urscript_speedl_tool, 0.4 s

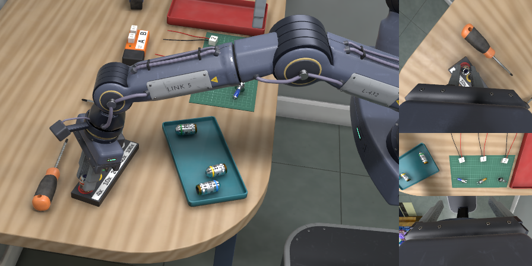R 173 718 1227, 0 100 0, 6 0 100, 110. L -153 903 876, -25 97 -3, -48 -10 87, 23. Camera 944, 4 66 75, 100 -7 0

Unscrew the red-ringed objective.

speedl(in_tool([0.000, 0.000, 0.000, 0.00, 0.00, 0.00]), a=5) # right
rq_move(0) # right
speedl(in_tool([0.001, -0.001, -0.001, 0.00, 0.00, -2.09]), a=5) # left
rq_move(216) # left
